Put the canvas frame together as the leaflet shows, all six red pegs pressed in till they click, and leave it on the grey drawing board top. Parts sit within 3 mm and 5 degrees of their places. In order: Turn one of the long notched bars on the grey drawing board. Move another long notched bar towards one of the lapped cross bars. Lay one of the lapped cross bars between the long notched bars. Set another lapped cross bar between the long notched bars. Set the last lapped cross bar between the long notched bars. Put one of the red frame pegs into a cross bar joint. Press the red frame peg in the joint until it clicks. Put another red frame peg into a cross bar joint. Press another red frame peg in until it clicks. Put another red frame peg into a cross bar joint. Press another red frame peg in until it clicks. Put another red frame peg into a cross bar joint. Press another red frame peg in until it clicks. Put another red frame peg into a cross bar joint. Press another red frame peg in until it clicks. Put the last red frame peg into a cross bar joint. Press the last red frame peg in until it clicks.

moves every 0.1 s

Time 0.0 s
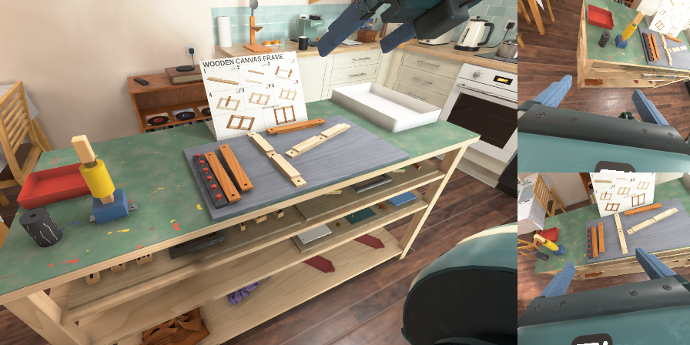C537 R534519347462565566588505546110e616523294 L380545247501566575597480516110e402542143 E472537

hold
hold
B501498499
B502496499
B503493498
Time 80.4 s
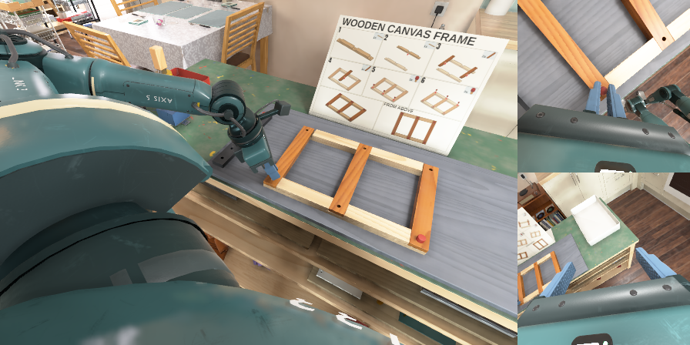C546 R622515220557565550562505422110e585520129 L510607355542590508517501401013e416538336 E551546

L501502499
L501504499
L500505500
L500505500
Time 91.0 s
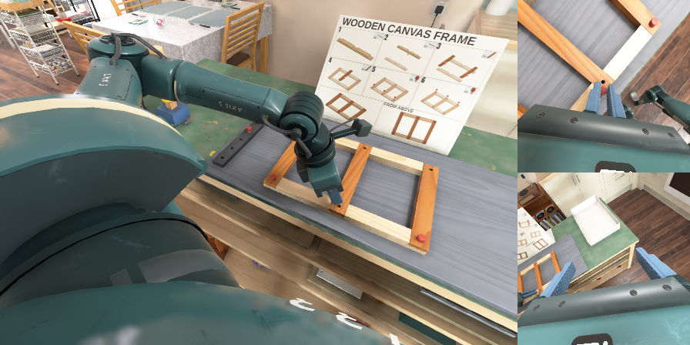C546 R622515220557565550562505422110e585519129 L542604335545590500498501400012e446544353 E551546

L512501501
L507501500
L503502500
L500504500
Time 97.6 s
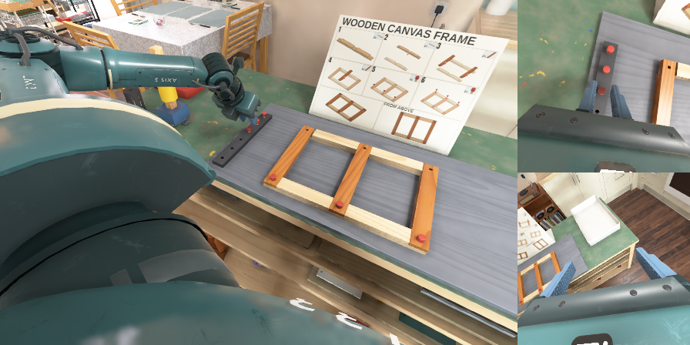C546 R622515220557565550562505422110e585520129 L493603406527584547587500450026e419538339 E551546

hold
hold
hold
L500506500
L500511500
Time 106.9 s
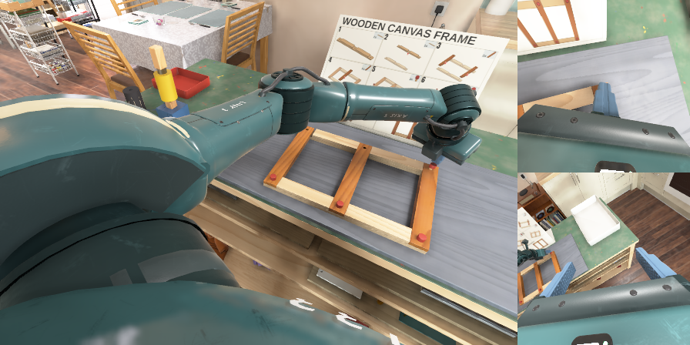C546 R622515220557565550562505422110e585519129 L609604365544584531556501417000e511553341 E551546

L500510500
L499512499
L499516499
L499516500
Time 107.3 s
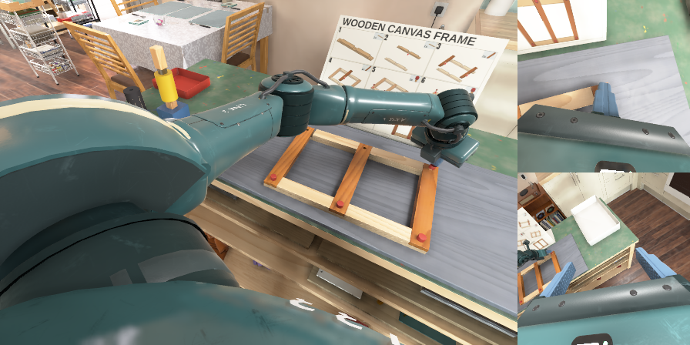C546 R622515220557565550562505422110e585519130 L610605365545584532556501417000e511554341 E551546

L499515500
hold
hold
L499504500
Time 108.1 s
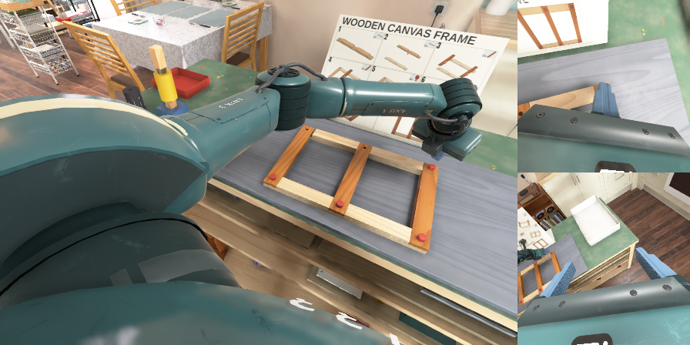C546 R622515220557565550562505422110e585519129 L608600366544584532557501418003e509552343 E551546

L466482516500496501500
L454490522500495501500
L449495523499494500500
L447499524499494500500
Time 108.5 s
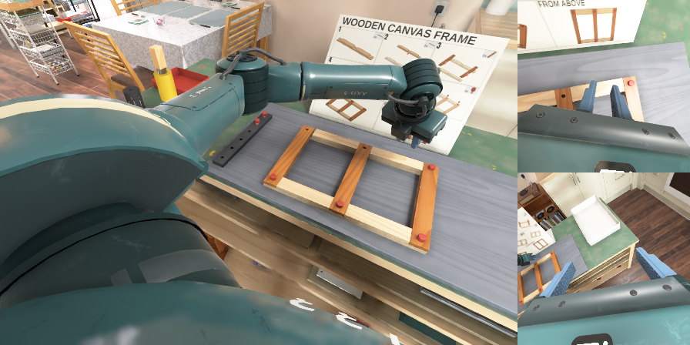C546 R622515220557565550562505422110e585519129 L589596374541584535563501423026e494550351 E551546

L446501525500494500500e450494514
L446501525500494500500e451494510
L446500525499494500500
L446501525499494501500
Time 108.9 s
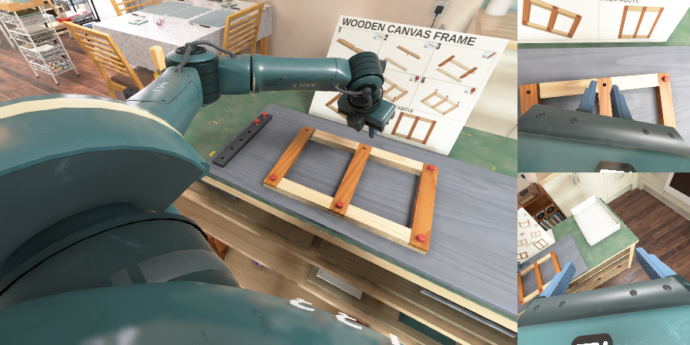C546 R622515220557565550562505422110e585520129 L566596385538584538570500428026e473549355 E551546

L446501525500493501500
L447500525500493500500
L446501525500494500500
L446501525500494500500
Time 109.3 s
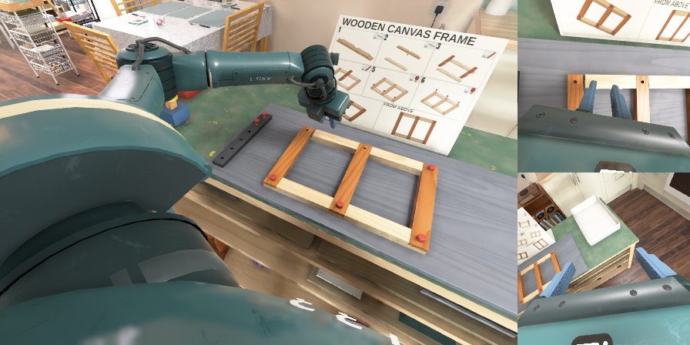C546 R622515220557565550562505422110e585520129 L544597395535584541576501435026e454547354 E551546

L446501525500494500500
L447500525500494500500
L446500525500494500500
L447501525500493500500
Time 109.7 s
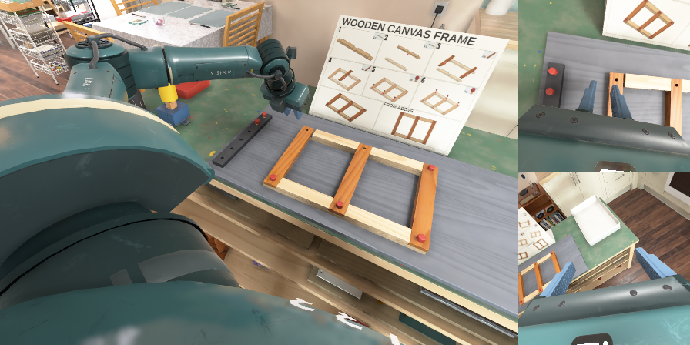C546 R622515220557565550562505422110e585520129 L519597407531584544582500443026e435544349 E551546

L447502525500493500500
L449507523499494501500
L455510521500495500500
L469514514500496500500
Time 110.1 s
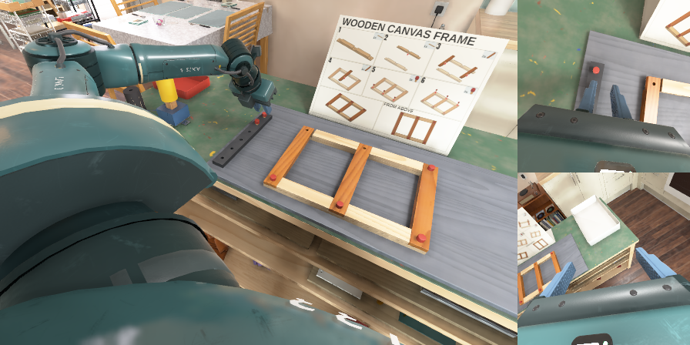C546 R622515220557565550562505422110e585520129 L502600414528584546586500449026e428542345 E551546

L483514508
L494510503
hold
hold
hold
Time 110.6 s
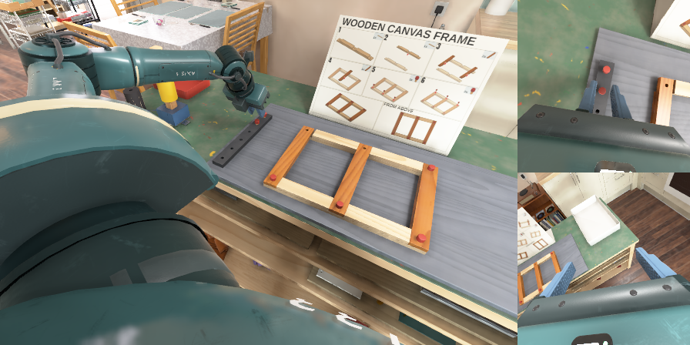C546 R622515220557565550562505422110e585520129 L499603416527585546586500450026e427542344 E551546

hold
L501506499
L500513499
L500517500
L500514500
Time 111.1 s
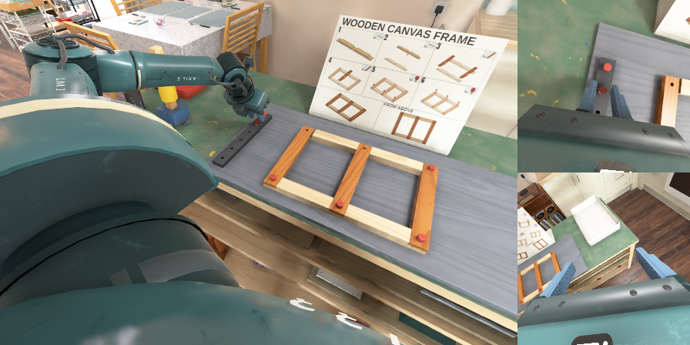C546 R622515220557565550562505422110e585520129 L499607415527585546586500450026e428543345 E551546

L500508499
hold
L500501500
L500500500500500501474
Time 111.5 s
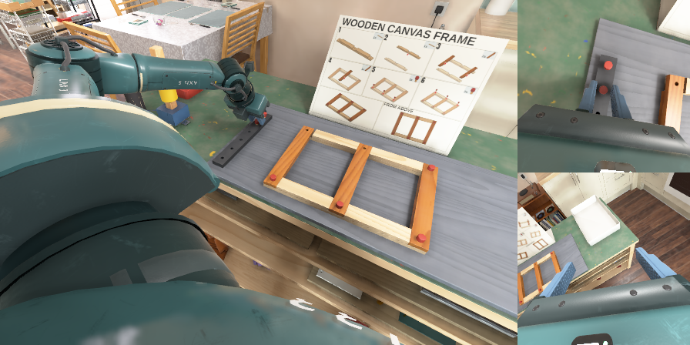C546 R622515220557565550562505422110e585520129 L499610415527585546586500450026e428543345 E551546

L500500500
hold
hold
hold
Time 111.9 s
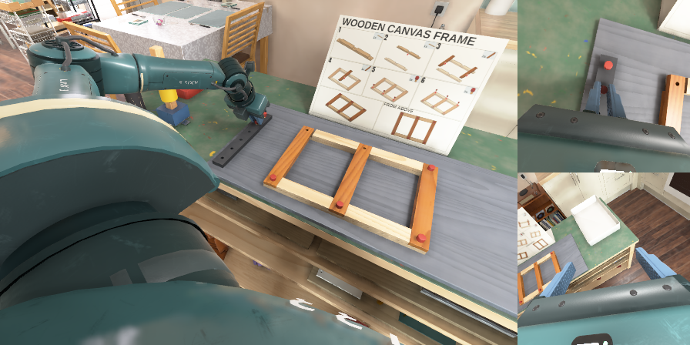C546 R622515220557565550562505422110e585520129 L499610415526585546586501450012e428543345 E551546

hold
L500493501
L501485500
L505477499
L513475496500502499500
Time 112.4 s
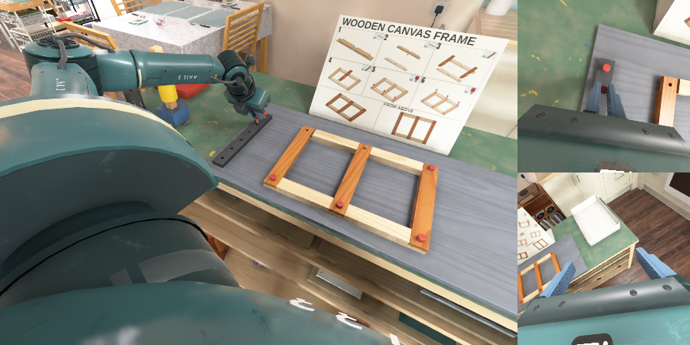C546 R622515220557565550562505422110e585520129 L500604415526585546586501450012e428542345 E551546

L526478490500506500500
L540484484500509500500
L550491481500511500500e523503513
L552498480500512500500
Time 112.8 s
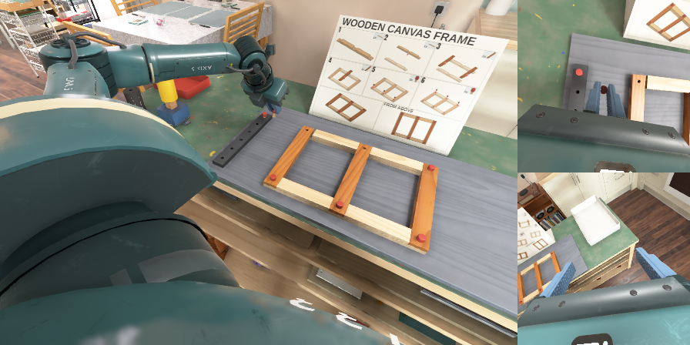C546 R622515220557565550562505422110e585520129 L514597409531585543580501440012e433543348 E551546

L548504481500511500500
L542511483499510500500
L528514489500507499500
L514514494
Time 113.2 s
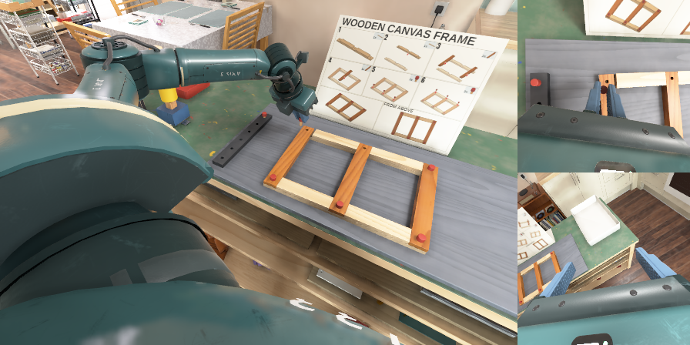C546 R622515220557565550562505422110e585519129 L531600403537585538571500430012e443546352 E551546

L504509497
hold
L500500500
hold
hold
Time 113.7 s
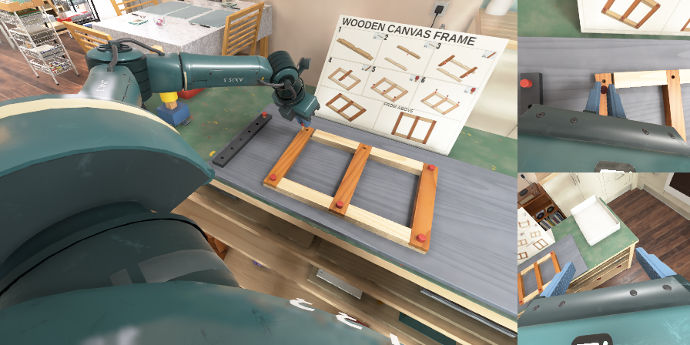C546 R622515220557565550562505422110e585520129 L533603402538585538571500429012e444547352 E551546

L504501503
L508502506500500501500
L509502508
L508502507
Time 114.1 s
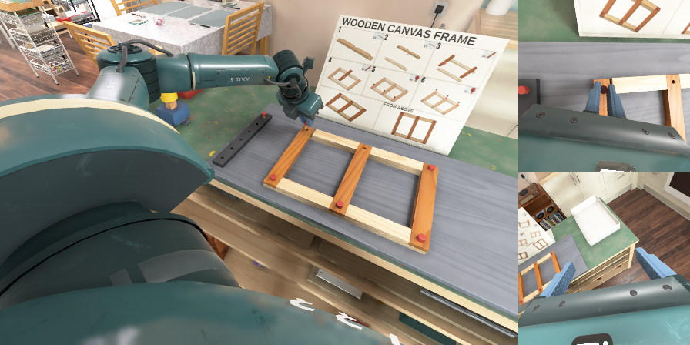C546 R622515220557565550562505422110e585520129 L535603405537585538571501429012e447547353 E551546

L505502504
L502503501
L500504500
L499505500
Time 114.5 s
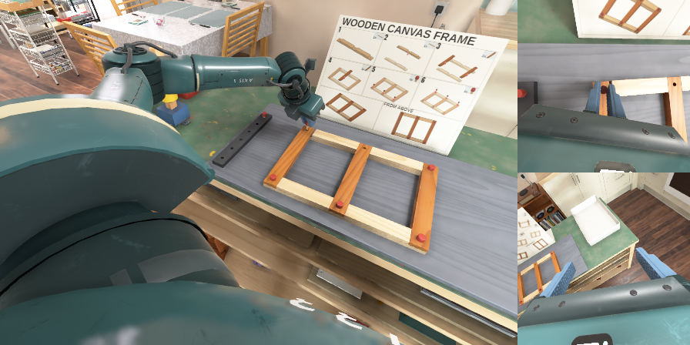C546 R622515220557565550562505422110e585520129 L536605405537585538571501429012e449548353 E551546

L501505500
L503504499
L504503498
L504503499
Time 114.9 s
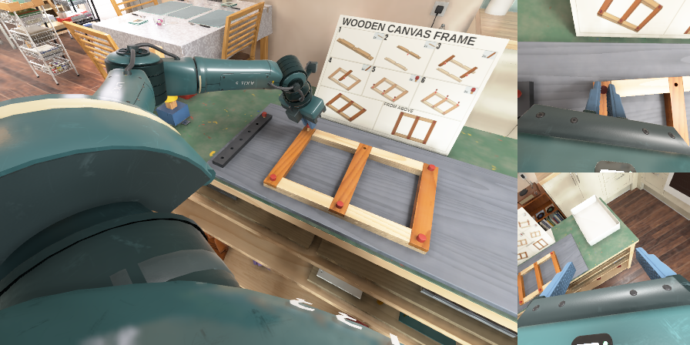C546 R622515220557565550562505422110e585520129 L538606405537585538571501429012e450549353 E551546

hold
L501502500
L501504500
L500506500
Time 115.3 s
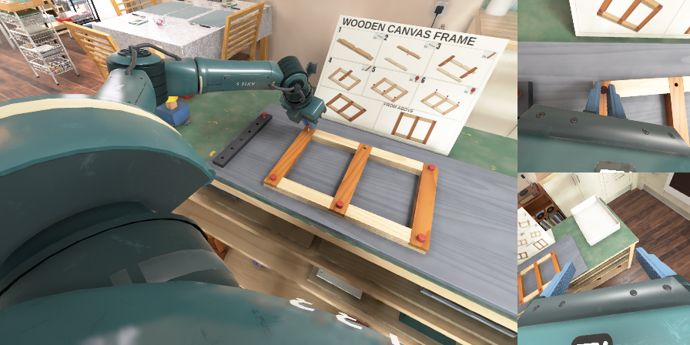C546 R622515220557565550562505422110e585520129 L538606405537585538571501429012e450549353 E551546

hold
hold
hold
hold
L500506500
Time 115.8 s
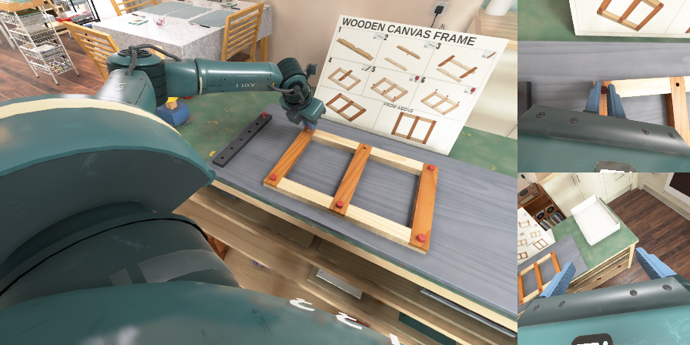C546 R622515220557565550562505422110e585520129 L538607405537585538571501429012e450549353 E551546

L500509500500500501510
hold
hold
hold
L500500500
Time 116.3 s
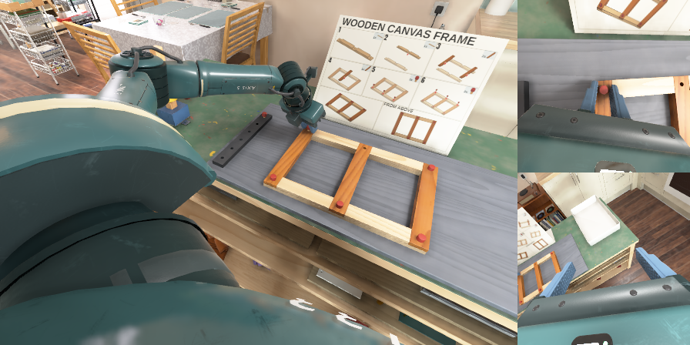C546 R622515220557565550562505422110e585520129 L538609405536585538571502429022e450550353 E551546

L501492500
L501483500
L502484502
L502493503
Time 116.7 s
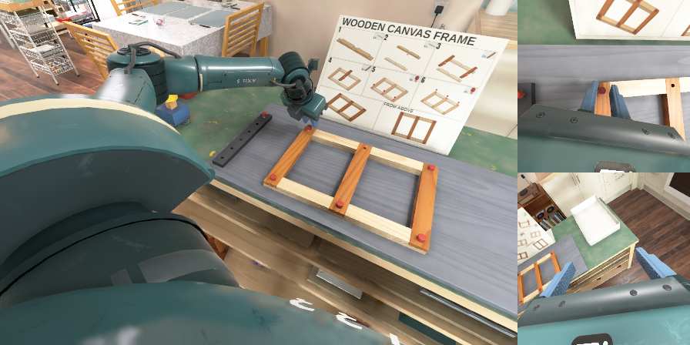C546 R622515220557565550562505422110e585520129 L538604405536585538571502429022e450548354 E551546

L502500502
hold
hold
L500500500500500500477
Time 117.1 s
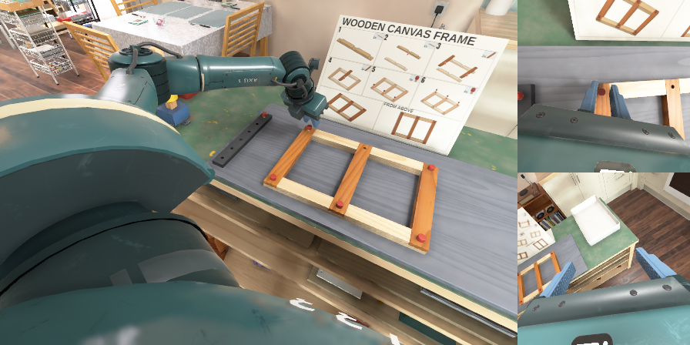C546 R622515220557565550562505422110e585520129 L538604406536585538571502429022e451549354 E551546

hold
hold
hold
hold
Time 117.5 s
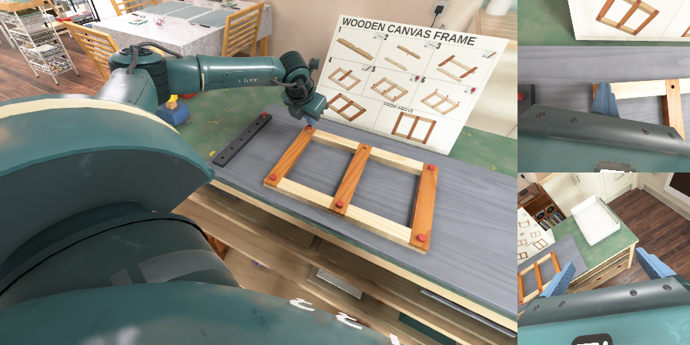C546 R622515220557565550562505422110e585520129 L539604406536585538571502429000e451549354 E551546

hold
L500502500
L500505500
L500508500
L499510500
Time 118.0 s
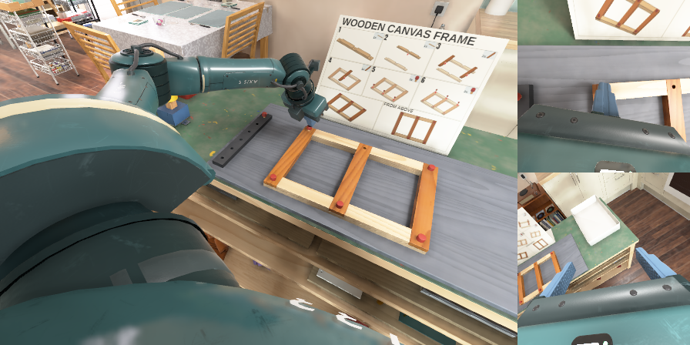C546 R622515220557565550562505422110e585520129 L539605406537585538571501429000e451549354 E551546

L498514500
L498517500
L498517500
hold
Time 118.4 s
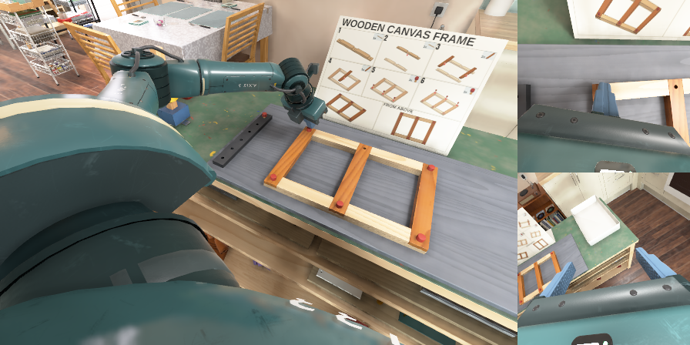C546 R622515220557565550562505422110e585520130 L539607406538584539571501429000e451550354 E551546

L498514500
hold
hold
L498507500
L498500500
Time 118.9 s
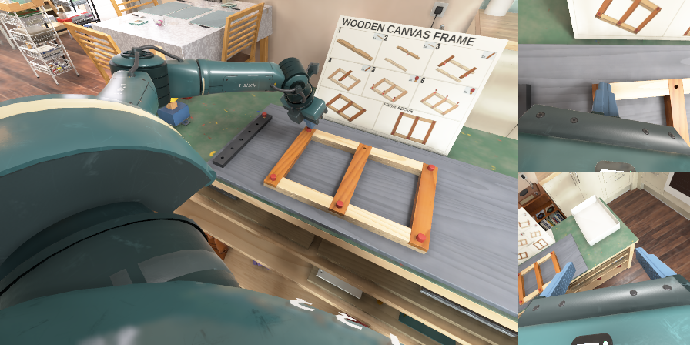C546 R622515220557565550562505422110e585520129 L539607406537584539571501429000e451550354 E551546

L498490501
L496480502499499500526e498490501
L488476507500497499500
L478481513500495500500
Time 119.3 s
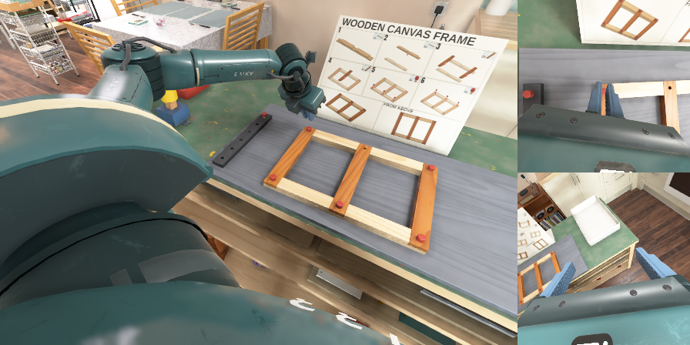C546 R622515220557565550562505422110e585520129 L535600407536585539573501431013e449547353 E551546

L466489521500493500500
L458494526501491499500
L454499527501490499500
L454501527501489499500
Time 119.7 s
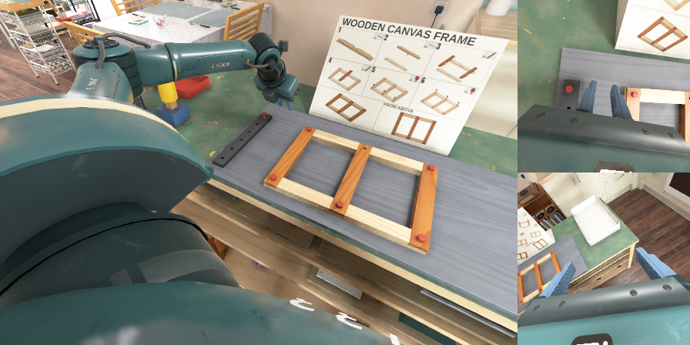C546 R622515220557565550562505422110e585520129 L518597418531584544581501441026e441545351 E551546

L459507524500490500500
L464512521500492500500
L477514513500495500500
L488514506
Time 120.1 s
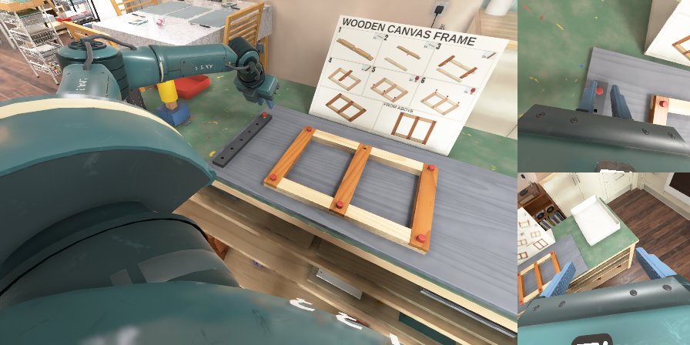C546 R622515220557565550562505422110e585520129 L505602425527584547586500450026e436545349 E551546

L496508502
hold
L500500500
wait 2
L500506500500499499500
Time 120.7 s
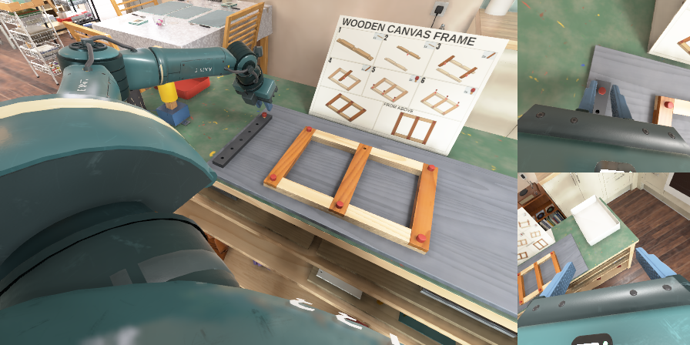C546 R622515220557565550562505422110e585520129 L505604425527584547586500450026e436545349 E551546

L500512500
L500515500
L501513500
L501508500
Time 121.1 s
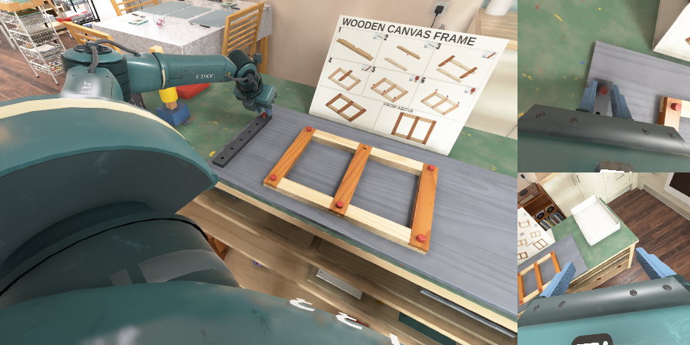C546 R622515220557565550562505422110e585520129 L505609425527584547587500450026e436546349 E551546

hold
L500501500
L500501499500500500474
hold
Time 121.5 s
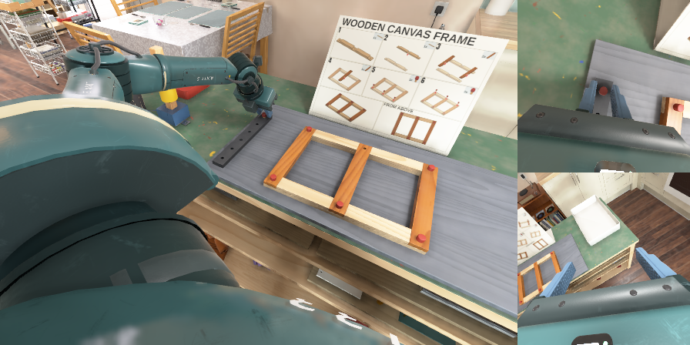C546 R622515220557565550562505422110e585520129 L505610425527584547587500450023e437546349 E551546

L499500500
hold
hold
hold
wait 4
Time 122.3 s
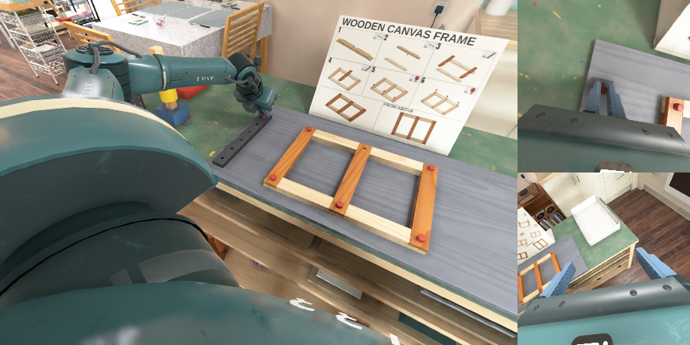C546 R622515220557565550562505422110e585520129 L505610425528584547587499450012e437546349 E551546

L499493501
L500486500
L503478498501501500500
L509476495
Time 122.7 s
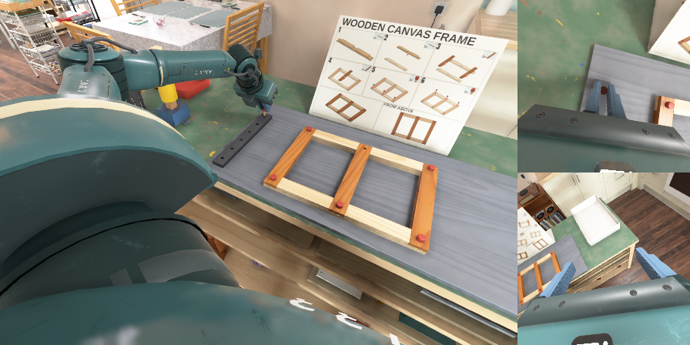C546 R622515220557565550562505422110e585520129 L506603425528583548586500450012e436545349 E551546

L521478487500502500500
L533484479500504500500
L541489473500505501500
L544495470500505501500e519500508
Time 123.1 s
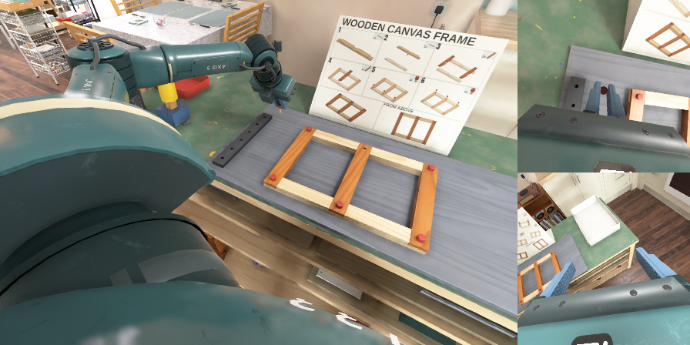C546 R622515220557565550562505422110e585520129 L519597416530584546584501445012e439545350 E551546

L545498470500505500500
L545499470500506500500
L545500470499506500500
L545500470499506500500
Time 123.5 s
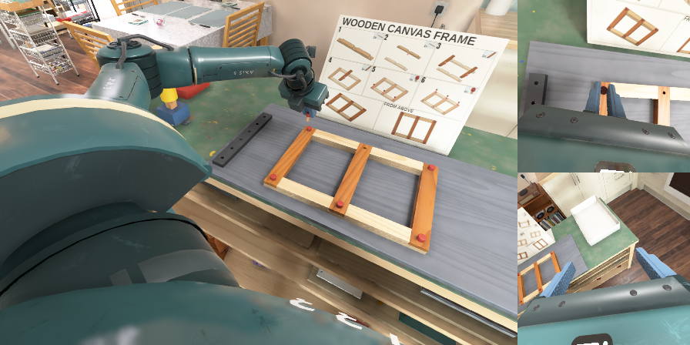C546 R622515220557565550562505422110e585519129 L538596403533584544579501439012e448546353 E551546

L545500470500505500500
L545500470500505500500
L544501470500505500500e534502504
L544503470500505500500
